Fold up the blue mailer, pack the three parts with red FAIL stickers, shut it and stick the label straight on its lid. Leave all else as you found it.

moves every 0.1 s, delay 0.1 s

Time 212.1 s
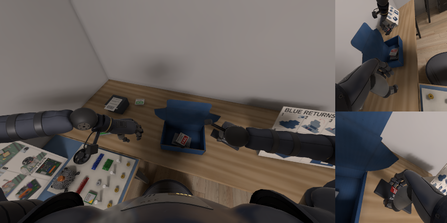C552 R565638315500600501557499582043t514517624i521574625m504575625r488575622l472570609e627575272 L460624306500600500405500470030t515476624i521431625m504430625r487430622l473428609e367552268 E499552

R444498500499495500500e460526547
R444499505499492500500e457523543
R445500508499490500500e455519538
R445500509500489500500e455516533
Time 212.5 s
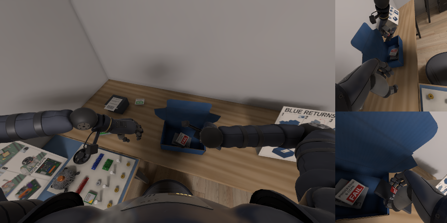C552 R541637316500600500549500587043t514517624i521574625m504575625r488575622l472570609e610585291 L460624306500600500405500470030t515476624i521431625m504430625r487430622l473428609e367552268 E499552

R447501510500486500500e458510528
R449502510500483500500e463505524
R458502509500484500500e472501518
R469501507500487501500
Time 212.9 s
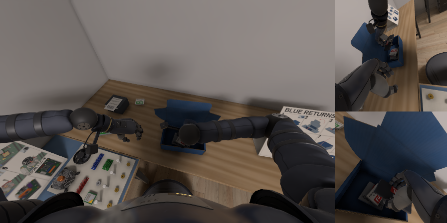C552 R520638320501600500528500596043t514517624i521574625m504575625r488575622l472570609e594588302 L460624306500600500405500470030t515476624i521431625m504430625r487430622l473428609e368552268 E499552

R483500504500492501500
hold
hold
hold
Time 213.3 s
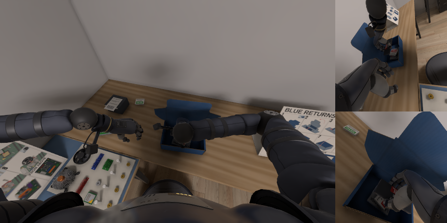C552 R516638322500600500522500598043t514517624i521574625m504575625r488575622l472570609e591587303 L460624306500600500405500470030t515476624i521431625m504430625r487430622l473428609e367552268 E499552

R500511501
R500521501
R501527501
R501526502e500508495
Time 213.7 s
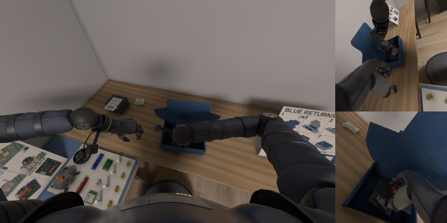C552 R516645322500600500522500598043t514517624i521574625m504575625r488575622l472570609e591591301 L460624306500600500405500470030t515476624i521431625m504430625r487430622l473428609e368552268 E499552

R501522501e498506497
R500517501e498505498
R499514500
R500513500
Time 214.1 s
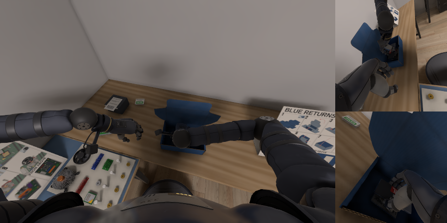C552 R516654322500600500522500598043t514517624i521574625m504575625r488575622l472570609e591593300 L460624306500600500405500470030t515476624i521431625m504430625r487430622l473428609e367552268 E499552

hold
R501502500t502524495r500497499
hold
hold
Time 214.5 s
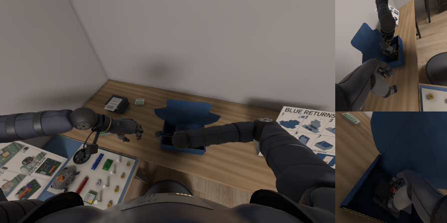C552 R516656322500600500522500598043t515517624i521574625m504575625r487575621l472570609e591594299 L460624306500600500405500470030t515476624i521431625m504430625r487430622l473428609e367552268 E499552

R500500500t501518497i500490498m501494499r500498500
Rt500506500i500497500m500498500r500499500
Rt500499500i500501500m500501500r500501500l500501500
R500500500t500498500i500502500m500502500r500502500l500503500
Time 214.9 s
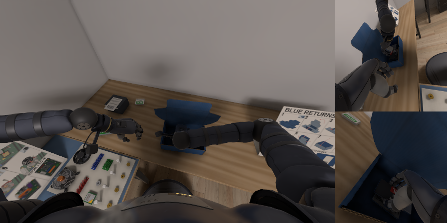C552 R516656322500600500522500598045t515515625i521575626m504575626r487575622l472570609e591594299 L460624306500600500405500470030t515476624i521431625m504430625r487430622l473428609e367552268 E499552

Rt500497500i500503500m500504500r500504500l500504500
Rt500497500i500504500m500505500r500505500l500505500
Rt500495500i500506500m500506500r500507500l501511500
Rt500497500r500505500l501509500
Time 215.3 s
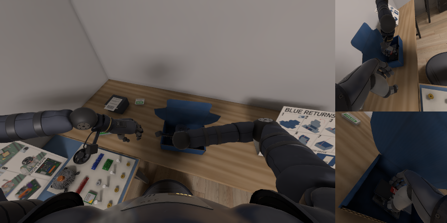C552 R516656322500600500522500598055t515511625i521581626m504581626r487582622l472580610e591594299 L460624306500600500405500470030t515476624i521431625m504430625r487430622l473428609e367552268 E499552

Rt500499500l501507500
Rl500504500
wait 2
R500498500
R500488500
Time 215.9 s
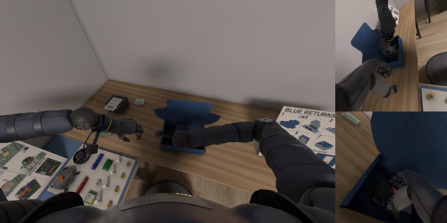C552 R516656322500600500522500598057t515510625i521582626m504583626r487583622l473586610e591594299 L460624306500600500405500470030t515476624i521431625m504430625r487430622l473428609e367552268 E499552

R500477500
R500467498e501486508
R500462496e500484509
R499459496e499484509
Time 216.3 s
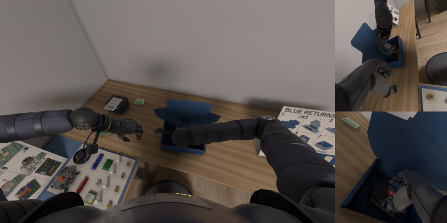C552 R516645322500600500522500598057t515511625i521582626m504583626r487583622l473586610e591589302 L460624306500600500405500470030t515476624i521431625m504430625r487430622l473428609e367552268 E499552

R499461496e497486508
R499475497
R500491498
hold
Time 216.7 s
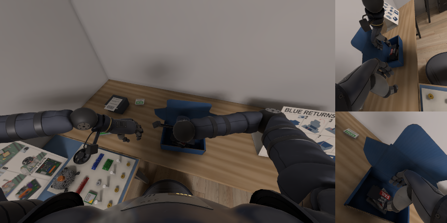C552 R516632321500600500522500598057t515511625i521582626m504583626r487583622l473586610e591585304 L460624306500600500405500470030t515476624i521431625m504430625r487430622l473428609e368552268 E499552

hold
B499500499
R500500500 B490500489
B475501472
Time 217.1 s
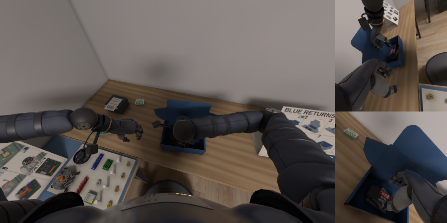C552 R516632320500600499522501598057t515511625i521582626m504583626r487583622l473586610e591585303 L460625305500600500405500470030t515476624i521431625m504430625r487430622l473428609e368552267 E499552

B462501456
R503497494 L503497494 B460502453
R502498496501500500500 B468501462
B484500481
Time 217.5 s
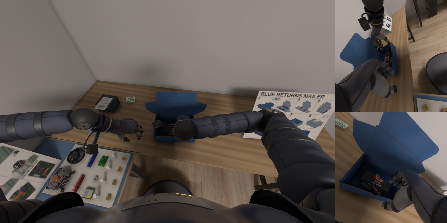C551 R516632321500600501522500598057t515511625i521582626m504583626r487583622l473586610e590586307 L460624306500600501405500470030t515476624i521431625m504430625r487430622l473428609e367553271 E499552

R496503506 L496503506
R496503507
hold
hold
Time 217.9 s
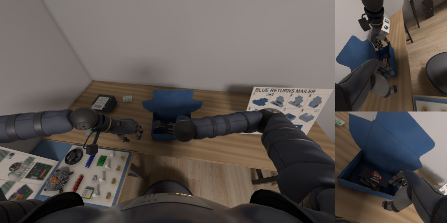C552 R516632320500600499522500598057t515511625i521582626m504583626r487583622l473586610e592585303 L460625305501600500405500470030t515476624i521431625m504430625r487430622l473428609e368552266 E499552

hold
hold
hold
R497489500500499500500t500503500i500497500m500496500r500497500l500498500 L495502513500500499500
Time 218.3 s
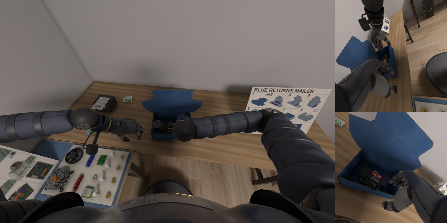C552 R516632320500600500522500598057t515511625i521582626m504583626r487583622l473586610e591585304 L460624306501600500405500470030t515476624i521431625m504430625r487430622l473428609e368552267 E499552

R497474497501498500500t500511500i500490500m500494500r500490500l500490500e496487508 L491503523
R495461495501497500500i500494500r500493500l500490500e493469516 L488504533501501498500
R493455496501496500500t500504500i500495500m500494500r500495500e492451521 L485505541501501497500
R491452501501495499500m500499500r500497500e490441520 L482506545501500497500
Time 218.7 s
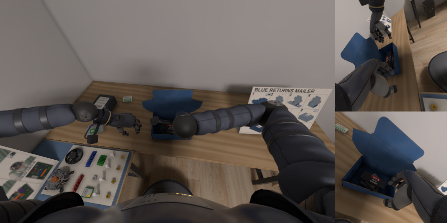C552 R513618319500600502518498598041t515520625i521575626m504576626r487576622l473576610e588573311 L455626319503600501404503471030t515476624i521431625m504430625r487430622l473428609e368553271 E499552

R490453507501494499500t500505499i500495499m500497499e492437514 L482506545501500497500
R489456516501494500500t500503500i500498500m500497500 L482506544501501497500
R489459523502493500500t500507499i500496499m500497499e498450501 L483506544501501497500
R488462527502492500500t500499500i500501500m500498500e499458499 L484506545501501498500
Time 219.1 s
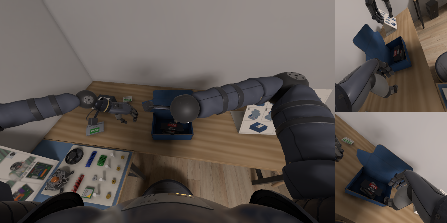C552 R508596327501600505507495600033t515524624i521571625m504572625r487573622l473575610e586550314 L447629340508600501404509472030t515476624i521431625m504430625r487430622l473428609e372556277 E499552

R487462530502492500500 L483505545502501498500
R486466532502492500500 L483506545502500497500
R487472535503492499500 L483507543501500497500
R488486541503493500500 L486505537
